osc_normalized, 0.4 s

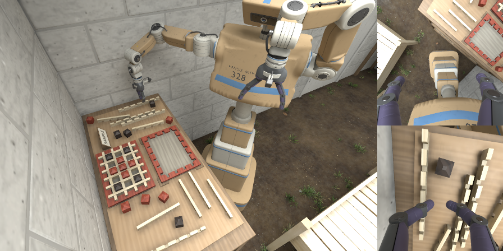R 117 -655 893, 0 1 -100, 58 81 1, 21, tips 0 -19 146, 0 18 146. L 342 51 1271, 0 0 -100, 0 -100 0, 126, tips 0 75 146, 0 -74 147. Base. Camera 952 -1 1718, -64 -24 -73, -37 93 1

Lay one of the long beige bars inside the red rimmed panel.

[-0.115, -0.235, -0.032, -0.007, -0.002, -0.098, 0.67, 0.000, 0.000, 0.000, 0.000, 0.000, 0.000, 0.000, 0.000, 0.000, 0.000, 0.000, 0.000, -1.00, 0.000, 0.000, 0.000, 0.000, 0.000, 0.000, 0.000, 0.000, 0.000]
